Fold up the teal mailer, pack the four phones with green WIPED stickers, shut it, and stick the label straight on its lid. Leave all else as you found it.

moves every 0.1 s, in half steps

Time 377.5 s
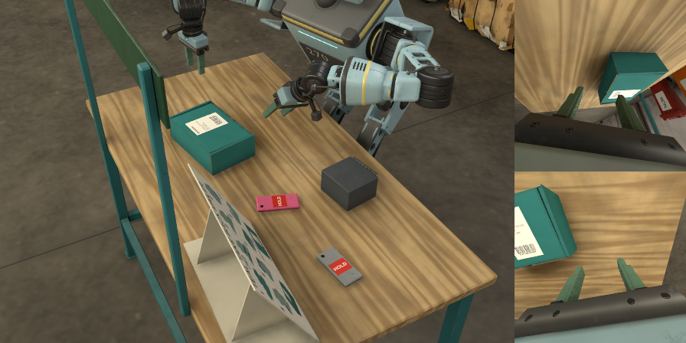C540 R442756685500600500441500581060e437707762 L504759622445577533423469444059e609715586

done
